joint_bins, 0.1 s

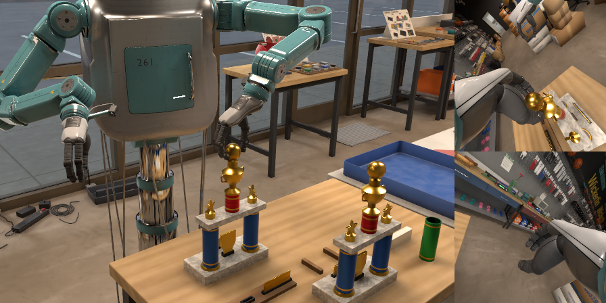R joints 4 43 -25 134 -6 -81 65, 423 -280 321, 34 -3 -94, 88 -34 33, 34, tips 15 22 124, 21 71 125, 4 72 125. L joints 90 39 -105 100 97 -40 -17, 449 85 339, 0 1 -100, -29 96 1, 47, tips 15 -16 125, 21 -78 125, 4 -78 125. Torso joints 520. Base. Camera 1491 -384 781, -85 37 -36, 39 92 1

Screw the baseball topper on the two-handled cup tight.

128 128 128 128 128 128 128 90 128 128 128 128 128 128 128 128 128 132 128 123 138 91 128 184 126 128 128 128 128 128 128 128 128 128 128 128 128 128
